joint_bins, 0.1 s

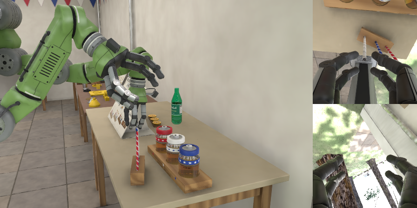R joints 0 -31 57 119 108 126 95, 459 -311 412, 62 -45 -64, 77 51 38, 86, tips 18 -51 147, 18 51 147, -18 51 147, -18 -51 147. L joints -17 6 60 37 127 143 -122, 517 51 200, -14 -2 -99, 10 -100 0, 24, tips 19 20 146, 18 -20 147, -18 -20 146, -18 20 147. Torso joints 833. Base. Camera 280 -934 543, 31 92 -25, 95 -32 -1

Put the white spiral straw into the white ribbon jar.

128 128 128 128 128 128 128 174 128 128 128 128 128 128 128 128 128 128 128 128 128 128 128 128 128 128 128 49 128 128 128 128 128 128 128 128 128 128 128 128 128 128 128 128
